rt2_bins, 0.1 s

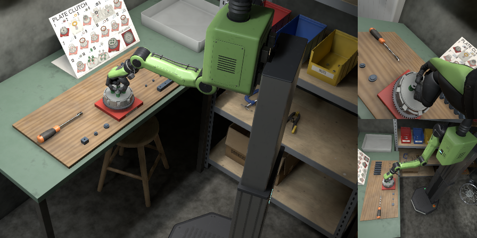R 555 -164 963, 0 0 -100, 100 -2 0, 0, tips 14 36 107, 21 53 109, 7 45 70, -10 41 62. Base. Camera -224 1238 2317, 24 -68 -69, -93 -37 4

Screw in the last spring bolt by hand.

0 128 128 128 128 128 128 255 127 121 131 127 134 131 128 128 128 128 128 128 128 128 128
